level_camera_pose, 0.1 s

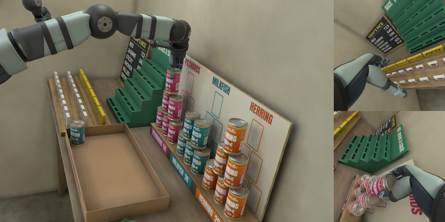R 63 362 1114, 0 100 -1, 12 1 99, 46, tips 12 11 104, 18 69 106, 3 70 105, -10 64 102. L -436 362 1345, 0 100 0, -61 0 -79, 81, tips 13 10 103, 18 -89 104, 3 -89 105, -11 -90 102. Base. Camera 669, 5 42 91, 99 -11 0
R516590529500600499512501599046t500500500i500500500m500500500r500500500 L391590586500600500439500421081t500500500i500500500m500500500r500500500 B500500500

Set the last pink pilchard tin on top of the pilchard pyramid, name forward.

R517592529501600499512500599031t501523495i499485498m500492498r500498499
